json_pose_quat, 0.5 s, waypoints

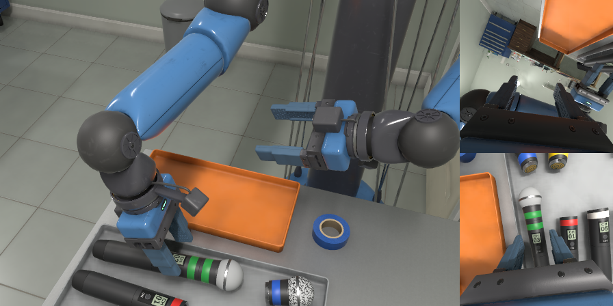R 526 -305 65, 2 29 -96, 100 -6 0, 50. L 361 -183 180, -25 -92 -31, 95 -17 -25, 70. Camera 882 -159 645, -70 -12 -70, -17 98 0
{"right": {"position": [0.526, -0.305, 0.065], "rotation": [0.100, -0.722, -0.677, -0.106], "gripper": 0.050}, "left": {"position": [0.361, -0.183, 0.180], "rotation": [0.292, 0.570, 0.573, -0.511], "gripper": 0.070}}

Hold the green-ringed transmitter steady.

{"right": {"position": [0.528, -0.302, 0.026], "rotation": [0.098, -0.722, -0.676, -0.106]}}
